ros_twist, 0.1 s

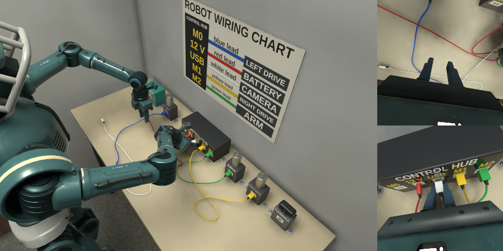R 628 -57 46, 70 -1 -71, 0 -100 1, 17. L 502 148 132, 0 1 -100, 0 -100 -1, 34. Base. Camera 130 -699 954, 43 57 -70, 80 -60 0

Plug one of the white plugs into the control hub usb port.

right_twist: {linear: {x: 0.024, y: 0.002, z: 0.000}, angular: {x: 0.00, y: 0.00, z: 0.00}}
right_gripper: {position: 0.000}
left_twist: {linear: {x: 0.000, y: 0.000, z: 0.000}, angular: {x: 0.00, y: 0.00, z: 0.00}}
left_gripper: {position: 0.034}
cmd_vel: {linear: {x: 0.000, y: 0.000}, angular: {z: 0.00}}
